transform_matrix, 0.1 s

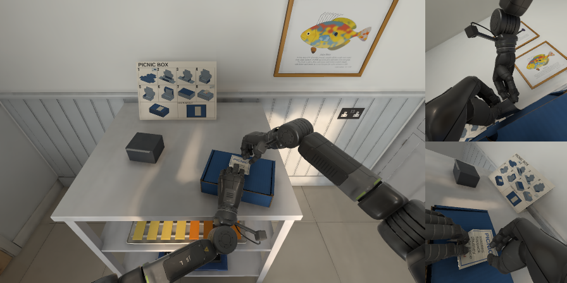R 597 -69 974, 3 12 -99, 76 64 10, 11, tips 15 31 124, 21 56 126, 4 58 125, -12 58 122, -28 62 109. L 533 -40 965, 93 -15 -33, -33 3 -94, 0, tips 14 -44 123, 21 -52 125, 4 -55 125, -12 -44 119, -28 -50 109. Base. Head 6 41. Camera 76 7 1490, 76 7 -65, 10 -100 0
right matrix: -0.651 0.758 0.030 0.597 0.755 0.644 0.122 -0.069 0.073 0.102 -0.992 0.974; gripper: 0.011; thumb: 0.015 0.031 0.124; index: 0.021 0.056 0.126; middle: 0.004 0.058 0.125; ring: -0.012 0.058 0.122; little: -0.028 0.062 0.109
left matrix: -0.146 -0.334 0.931 0.533 -0.989 0.025 -0.146 -0.040 0.025 -0.942 -0.334 0.965; gripper: 0.000; thumb: 0.014 -0.044 0.123; index: 0.021 -0.052 0.125; middle: 0.004 -0.055 0.125; ring: -0.012 -0.044 0.119; little: -0.028 -0.050 0.109
base: 0.000 0.000 0.000
head: 0.097 0.707

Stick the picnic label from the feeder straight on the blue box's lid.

right matrix: -0.651 0.759 0.033 0.601 0.756 0.643 0.122 -0.048 0.071 0.104 -0.992 0.962; gripper: 0.002; thumb: 0.015 0.036 0.124; index: 0.021 0.050 0.126; middle: 0.004 0.053 0.125; ring: -0.012 0.053 0.122; little: -0.028 0.057 0.109
left matrix: -0.146 -0.336 0.931 0.533 -0.989 0.025 -0.147 -0.040 0.026 -0.942 -0.336 0.964; thumb: 0.022 -0.075 0.106; index: 0.019 -0.026 0.111; middle: 0.005 -0.038 0.116
head: 0.095 0.707
